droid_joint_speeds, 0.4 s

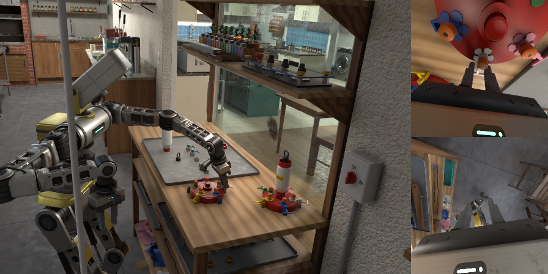R joints 102 93 -98 130 -88 93 -113, 297 -362 101, 0 0 -100, -50 -87 0, 37. L joints 89 7 -101 44 -99 75 -110, 643 121 44, 26 15 -95, -50 86 0, 23. Torso joints 420. Base. Camera 736 -1314 796, -12 93 -35, 99 15 5

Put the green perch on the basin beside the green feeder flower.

[0.00, 0.00, 0.00, 0.00, 0.00, 0.00, 0.00, 0.67, 0.07, 0.07, 0.03, 0.10, 0.02, 0.06, 0.08, 0.79, 0.000, 0.000, 0.000, 0.000]
